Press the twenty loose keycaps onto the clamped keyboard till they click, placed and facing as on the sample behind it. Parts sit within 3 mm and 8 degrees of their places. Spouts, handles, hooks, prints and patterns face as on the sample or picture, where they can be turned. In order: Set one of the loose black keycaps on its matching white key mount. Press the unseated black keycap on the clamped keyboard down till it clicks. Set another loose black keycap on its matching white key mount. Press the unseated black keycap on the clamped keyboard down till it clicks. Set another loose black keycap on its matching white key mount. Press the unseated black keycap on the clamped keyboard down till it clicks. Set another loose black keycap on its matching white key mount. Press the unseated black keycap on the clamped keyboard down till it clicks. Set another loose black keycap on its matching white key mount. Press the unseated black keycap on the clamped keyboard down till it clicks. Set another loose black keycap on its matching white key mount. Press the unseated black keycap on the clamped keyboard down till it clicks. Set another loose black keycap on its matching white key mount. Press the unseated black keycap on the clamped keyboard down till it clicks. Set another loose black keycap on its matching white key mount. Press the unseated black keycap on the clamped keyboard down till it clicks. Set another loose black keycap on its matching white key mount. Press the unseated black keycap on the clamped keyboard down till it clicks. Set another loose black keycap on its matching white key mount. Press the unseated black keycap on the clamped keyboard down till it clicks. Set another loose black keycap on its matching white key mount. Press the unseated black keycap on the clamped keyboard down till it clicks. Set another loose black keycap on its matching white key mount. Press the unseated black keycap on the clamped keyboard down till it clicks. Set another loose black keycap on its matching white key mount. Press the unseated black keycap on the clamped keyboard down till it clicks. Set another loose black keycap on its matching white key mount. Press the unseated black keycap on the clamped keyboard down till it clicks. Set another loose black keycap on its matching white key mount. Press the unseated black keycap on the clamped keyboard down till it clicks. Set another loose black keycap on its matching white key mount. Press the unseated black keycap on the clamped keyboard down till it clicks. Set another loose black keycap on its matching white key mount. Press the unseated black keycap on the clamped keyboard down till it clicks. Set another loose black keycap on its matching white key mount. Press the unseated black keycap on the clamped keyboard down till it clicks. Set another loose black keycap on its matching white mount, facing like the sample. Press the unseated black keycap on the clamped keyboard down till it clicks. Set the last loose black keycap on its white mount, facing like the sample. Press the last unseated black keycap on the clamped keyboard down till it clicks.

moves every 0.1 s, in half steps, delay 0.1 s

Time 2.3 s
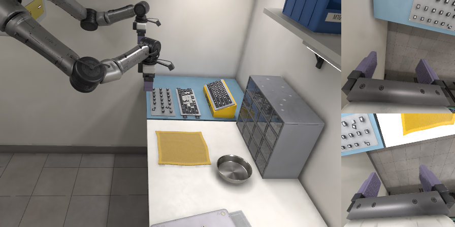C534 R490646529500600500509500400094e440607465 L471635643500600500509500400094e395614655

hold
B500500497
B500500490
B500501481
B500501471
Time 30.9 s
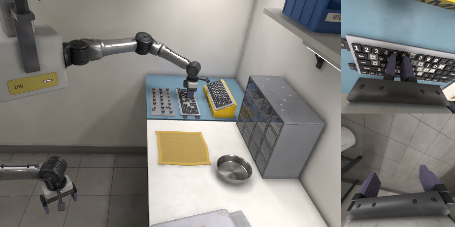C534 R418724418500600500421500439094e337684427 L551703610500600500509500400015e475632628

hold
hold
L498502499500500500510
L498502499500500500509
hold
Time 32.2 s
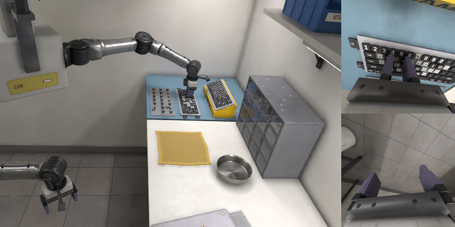C534 R418724418500600500421500439094e337684427 L551702614500600505509505400024e475632628

L500524500
L501532498
L501534498
L500534500
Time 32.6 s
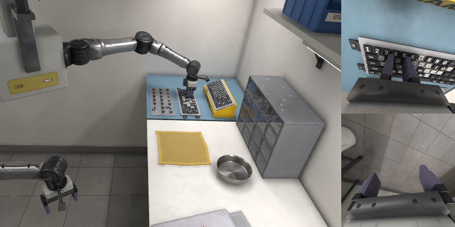C534 R418724419500600500421500439094e337684427 L551703615500600503509503400024e475632628

hold
hold
L499512497502500501500
L496494499498500499500
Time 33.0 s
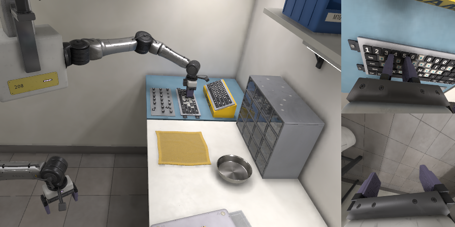C534 R418724419500600500421500439094e337684427 L551703615500600501508501400024e474632629

L475480505
Re498498499 L450474518e455496551
L425482533500500500500
L406494540
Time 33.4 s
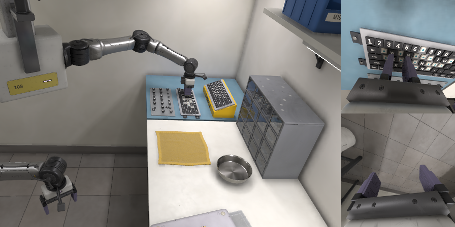C534 R418724418500600500421500439094e337684426 L541699618501600500508500400024e465631639

L397500542
L400504538
L420510530e432496544
L445516523e452498527
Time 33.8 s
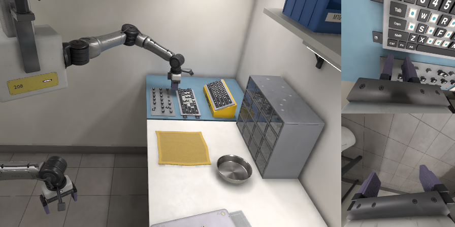C534 R418724418500600500421500439094e337684427 L522700626501600500508500400024e447628652

L472516510e478500512
L493514504
L502508501
L502506499
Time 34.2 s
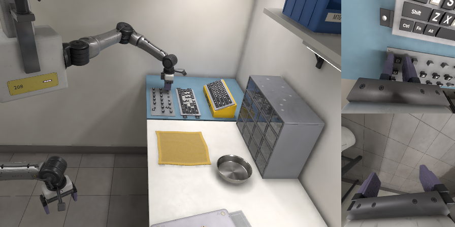C534 R418724418500600500421500439094e337684426 L517703628500600500508500400024e445629653

hold
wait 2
L500500500500500500476
hold
hold
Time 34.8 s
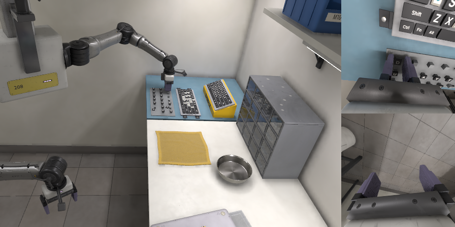C534 R418724418500600500421500439094e337684426 L517703628500600500508500400024e445629653

hold
hold
hold
L500494500
